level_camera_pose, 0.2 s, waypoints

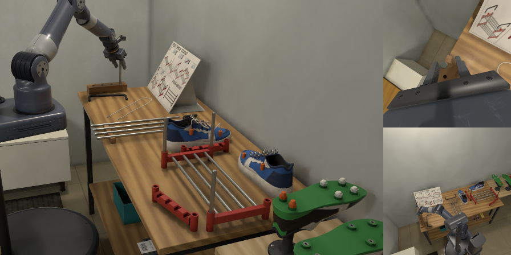R -357 627 2262, 21 85 49, 92 0 -39, 42. Base. Camera 765, 2 39 92, 100 -5 0
R411657815521585549592500461042 B500500500

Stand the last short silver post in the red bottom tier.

R411659816521584549592500461042
